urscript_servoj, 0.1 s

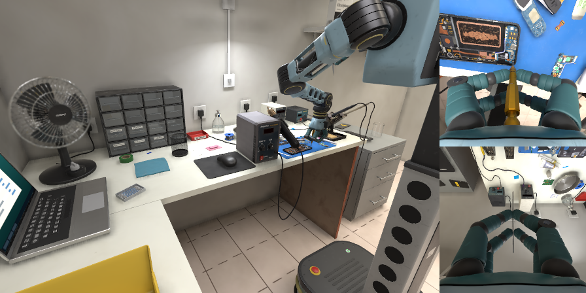R joints 117 68 -101 133 74 -78 -23, 473 -220 1169, 57 0 -82, 0 100 0, 0, tips 19 -7 130, 19 6 130, -19 9 130, -19 -7 131. L joints 58 6 -101 78 -121 71 -1, 373 -39 788, 1 0 -100, 14 -99 0, 4, tips 19 10 108, 19 -10 109, -19 -5 107, -19 6 107. Torso joints 785. Base. Camera -331 857 1214, 82 -42 -39, -46 -89 -2
servoj([2.0378, 1.1854, -1.7714, 2.3161, 1.3001, -1.3642, -0.4094]) # right
rq_move(255) # right
set_thumb([0.019, -0.007, 0.130]) # right
set_index([0.019, 0.006, 0.130]) # right
set_middle([-0.019, 0.009, 0.130]) # right
set_ring([-0.019, -0.007, 0.131]) # right
servoj([1.0057, 0.1071, -1.7675, 1.3684, -2.1096, 1.2381, -0.0235]) # left
rq_move(245) # left
set_thumb([0.019, 0.010, 0.108]) # left
set_index([0.019, -0.010, 0.109]) # left
set_middle([-0.019, -0.005, 0.107]) # left
set_ring([-0.019, 0.006, 0.107]) # left
set_torso([0.785])
set_base([0.000, 0.000, 0.0000])

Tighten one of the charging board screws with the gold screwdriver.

servoj([2.0378, 1.1852, -1.7713, 2.3147, 1.3008, -1.3639, -0.4104]) # right
set_thumb([0.019, -0.005, 0.129]) # right
set_index([0.019, 0.003, 0.129]) # right
set_middle([-0.019, 0.004, 0.129]) # right
set_ring([-0.019, -0.003, 0.129]) # right
servoj([1.0793, 0.1269, -1.8550, 1.3865, -2.0265, 1.1763, -0.6741]) # left
rq_move(255) # left
set_thumb([0.019, 0.005, 0.105]) # left
set_index([0.019, -0.001, 0.102]) # left
set_middle([-0.019, 0.000, 0.103]) # left
set_ring([-0.019, 0.000, 0.103]) # left
set_base([0.000, 0.000, -0.0001])
